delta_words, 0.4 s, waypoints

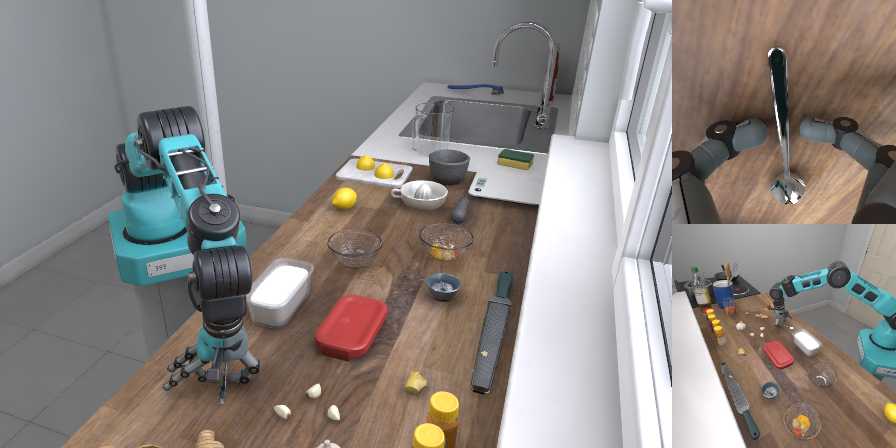R -189 671 705, -10 99 8, -99 -10 -7, 19, tips 0 -18 108, 19 86 108, 0 16 109, -19 86 108. Camera 674, 0 47 88, 100 1 0

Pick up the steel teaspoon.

R down 4 open 1t500500500i500499501m500499500r500499501
